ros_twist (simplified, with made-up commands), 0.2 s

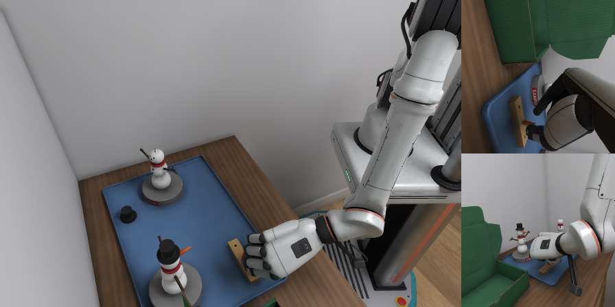R 467 307 65, 55 -46 -70, 71 70 10, 10, tips 22 44 176, 22 89 178, 9 62 106, -14 57 93, -30 56 84. Base. Camera 544 743 814, -2 -74 -67, -100 2 1

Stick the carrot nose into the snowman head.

twist: {linear: {x: 0.000, y: 0.000, z: 0.000}, angular: {x: 0.00, y: 0.00, z: 0.00}}
gripper: {position: 0.010}
thumb: {thumb_x: 0.000, thumb_y: 0.000, thumb_z: 0.000}
index: {index_x: 0.000, index_y: 0.000, index_z: 0.000}
middle: {middle_x: 0.000, middle_y: 0.000, middle_z: 0.000}
ring: {ring_x: 0.000, ring_y: 0.000, ring_z: 0.000}
little: {little_x: 0.000, little_y: 0.000, little_z: 0.000}
cmd_vel: {linear: {x: 0.000, y: 0.000}, angular: {z: 0.00}}
